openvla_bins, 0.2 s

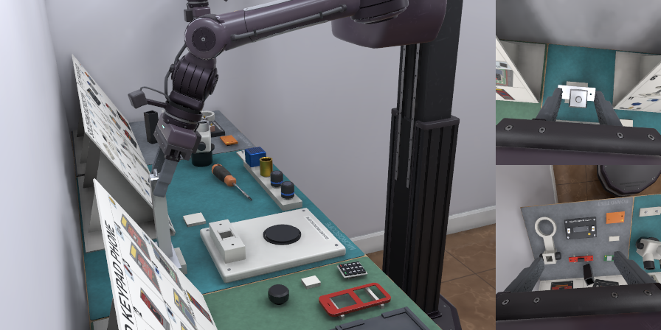R -147 -381 1696, 5 92 39, 32 36 -88, 110. L -166 34 985, -35 90 24, -32 -36 88, 50. Base. Camera 595, -4 -92 -39

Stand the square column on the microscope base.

128 128 128 128 128 128 255 126 135 129 128 128 128 116 128 128 128
